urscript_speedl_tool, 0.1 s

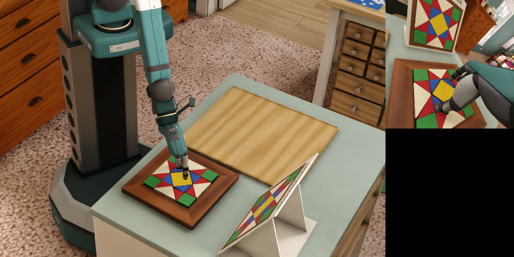R 16 1284 1336, 15 99 0, 20 -3 -98, 43, tips 15 6 125, 15 84 126, 6 44 65. Base. Camera 1352, 2 65 76, 100 -4 0

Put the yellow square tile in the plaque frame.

speedl(in_tool([0.137, -0.221, -0.005, -0.06, -0.11, -0.59]), a=5)
rq_move(143)
set_thumb([0.000, 0.000, 0.000])
set_index([0.000, 0.000, 0.000])
set_middle([0.000, 0.000, 0.000])
set_base([0.000, 0.000, 0.00])
